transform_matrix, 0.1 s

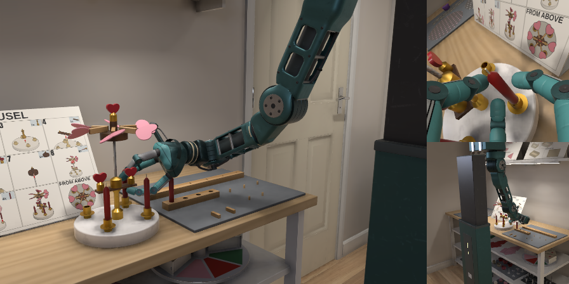R 451 303 898, 25 87 -42, 41 -49 -77, 29, tips 0 -21 152, 23 13 152, -18 11 152. Base. Camera -368 689 1162, 77 -61 -18, -62 -78 0
matrix: 0.878 0.407 0.252 0.451 -0.024 -0.488 0.873 0.303 0.478 -0.772 -0.418 0.898; gripper: 0.029; thumb: 0.000 -0.021 0.152; index: 0.023 0.013 0.152; middle: -0.018 0.011 0.152
base: 0.000 0.000 0.000

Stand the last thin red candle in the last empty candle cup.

matrix: 0.878 0.408 0.252 0.451 -0.024 -0.487 0.873 0.303 0.479 -0.772 -0.418 0.899; gripper: 0.031; thumb: 0.000 -0.023 0.152; index: 0.021 0.012 0.152; middle: -0.020 0.012 0.152
